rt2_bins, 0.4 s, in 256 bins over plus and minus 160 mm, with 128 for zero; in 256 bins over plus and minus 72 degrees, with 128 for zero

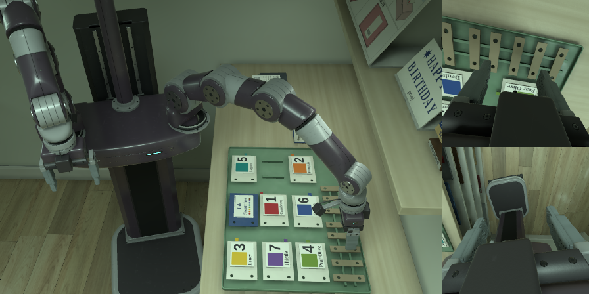R 329 -123 308, 0 0 -100, 0 -100 0, 94. L 470 569 91, 2 10 -99, 98 -22 0, 74. Base. Camera 1136 116 1122, -72 11 -69, 18 98 -3

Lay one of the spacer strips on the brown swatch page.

0 128 128 128 128 128 128 0 128 128 128 128 128 128 54 192 116 128
